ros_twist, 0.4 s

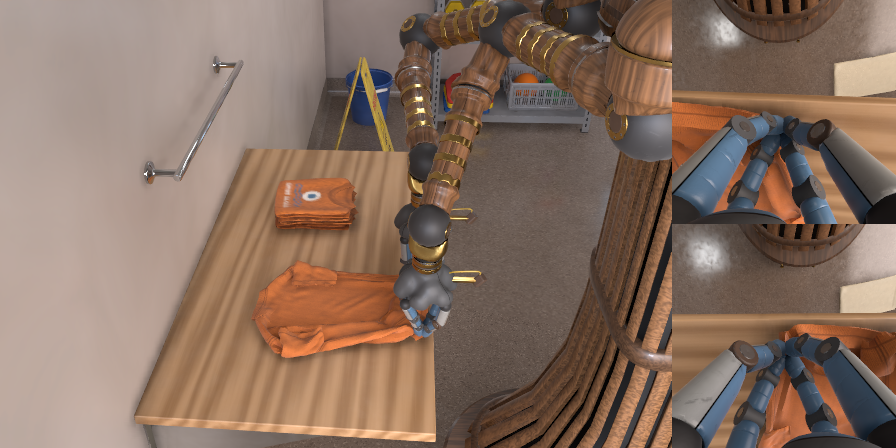R 372 -136 49, 0 9 -100, 72 69 6, 1, tips 0 -9 180, 13 1 179, -1 11 179, -9 1 180. L 376 49 38, 0 -6 -100, -69 72 -4, 2, tips 0 8 181, 10 -1 179, 2 -13 177, -6 -3 182. Base. Camera 471 1145 1080, 6 -82 -57, -100 -6 -3

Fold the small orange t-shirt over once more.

right_twist: {linear: {x: -0.004, y: -0.032, z: -0.025}, angular: {x: -0.06, y: -0.01, z: -0.01}}
right_gripper: {position: 0.000}
right_thumb: {thumb_x: 0.000, thumb_y: 0.000, thumb_z: 0.000}
right_index: {index_x: 0.000, index_y: 0.000, index_z: 0.000}
right_middle: {middle_x: 0.000, middle_y: 0.000, middle_z: 0.000}
right_ring: {ring_x: 0.000, ring_y: 0.000, ring_z: 0.000}
left_twist: {linear: {x: -0.006, y: 0.046, z: -0.003}, angular: {x: 0.02, y: 0.01, z: 0.00}}
left_gripper: {position: 0.000}
left_thumb: {thumb_x: 0.000, thumb_y: 0.000, thumb_z: 0.000}
left_index: {index_x: 0.000, index_y: 0.000, index_z: 0.000}
left_middle: {middle_x: 0.000, middle_y: 0.000, middle_z: 0.000}
left_ring: {ring_x: 0.000, ring_y: 0.000, ring_z: 0.000}
cmd_vel: {linear: {x: 0.000, y: 0.000}, angular: {z: 0.000}}
